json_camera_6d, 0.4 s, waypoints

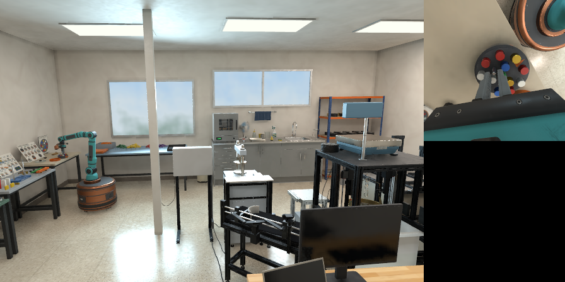R -2471 187 4126, 2 99 16, 94 4 -33, 16. Base. Camera 897, -1 -99 -16
{"arm": {"position": [-2.471, 0.187, 4.126], "rotation": [0.331, -0.155, 0.931, 0.943, 0.038, -0.329], "gripper": 0.016}, "base": [0.000, 0.000, 0.000]}

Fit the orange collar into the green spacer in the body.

{"arm": {"position": [-2.473, 0.149, 4.074], "rotation": [0.694, -0.125, 0.709, 0.720, 0.099, -0.687], "gripper": 0.026}, "base": [0.000, 0.000, 0.000]}
